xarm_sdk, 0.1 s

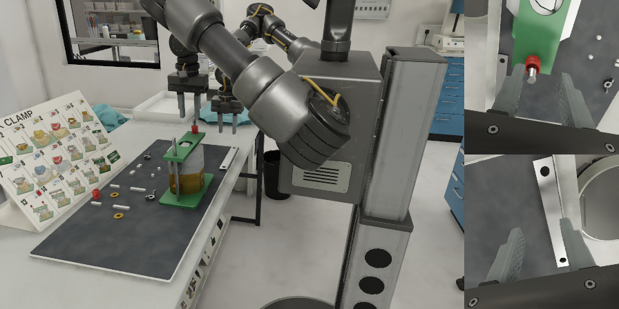R 391 -283 934, 0 0 -100, -100 -6 0, 40. L 447 -78 1055, 0 0 -100, 100 4 0, 36. Base. Camera 46 827 1386, 26 -87 -43, -96 -28 0
right.set_servo_cartesian([391.3, -283.4, 934.1, -179.7, -0.2, -86.4])
right.set_gripper_position(308)
left.set_servo_cartesian([446.8, -77.7, 1055.0, 179.9, 0.1, 92.5])
left.set_gripper_position(279)
base.move(0.0, 0.0, 0.0)

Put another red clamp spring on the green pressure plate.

right.set_servo_cartesian([376.4, -254.1, 904.9, -179.8, -0.1, -86.4])
left.set_servo_cartesian([485.0, -45.0, 1055.9, 179.9, 0.0, 90.4])
